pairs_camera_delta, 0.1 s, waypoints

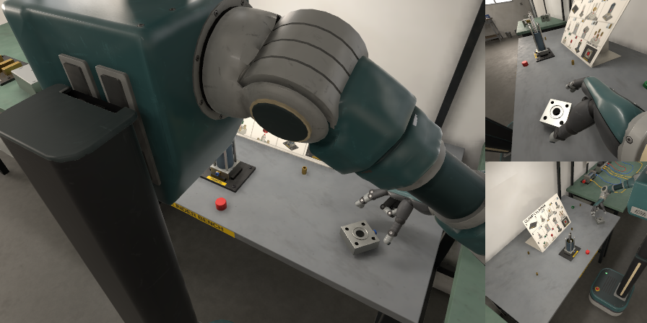R 322 144 847, -61 70 37, -29 -63 72, 96, tips 15 -12 123, 24 106 124, 7 106 125, -10 40 66, -21 39 60. Base. Camera 771, -6 -74 -67

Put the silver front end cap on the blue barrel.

position x=-9 y=+16 z=+12 rotation rx=-0.1 ry=-0.2 rz=+0.0 grip=-6 thumb thumb_x=+0 thumb_y=+10 thumb_z=+3 index index_x=+0 index_y=-7 index_z=+2 middle middle_x=+0 middle_y=-3 middle_z=+1 ring ring_x=+0 ring_y=+0 ring_z=+0 little little_x=+0 little_y=+0 little_z=+0 | base forward=+0 left=+0 turn_left=+0.0
